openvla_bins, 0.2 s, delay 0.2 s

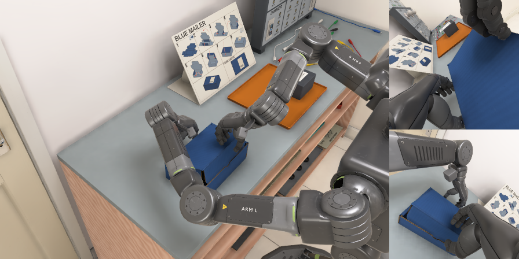R 107 46 1093, 0 72 70, -77 -45 46, 35, tips 15 21 124, 21 72 125, 4 72 125, -12 72 121, -27 75 109. L -28 47 1229, 0 72 69, -58 56 -59, 59, tips 15 -10 124, 21 -84 126, 4 -84 125, -13 -85 122, -28 -87 109. Base. Camera 952, 0 -72 -69

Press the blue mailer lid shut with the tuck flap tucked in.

130 140 137 128 128 128 95 128 128 128 128 128 128 128 128 128 128 128 128 128 128 128 124 125 122 128 128 128 158 128 128 128 128 128 128 128 128 128 128 128 128 128 128 128 128 128 128
